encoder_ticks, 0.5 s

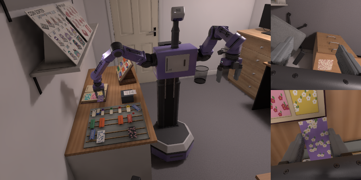R joints 145 45 -83 102 61 -48 -112, 64 -678 78, 0 0 -100, 0 100 0, 53. L joints 144 -4 15 54 30 -109 49, 588 139 410, 0 0 -100, 0 100 0, 94. Torso joints 739. Base. Camera 1396 -439 884, -86 5 -51, 11 99 -8
3701,2558,1105,3205,2741,1498,776,53,3685,2003,2215,2666,2386,807,2609,94,739,0,0,2048

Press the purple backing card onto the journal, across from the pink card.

3782,2731,877,3053,2836,1375,667,51,3684,2002,2215,2663,2386,805,2610,94,739,0,0,2048
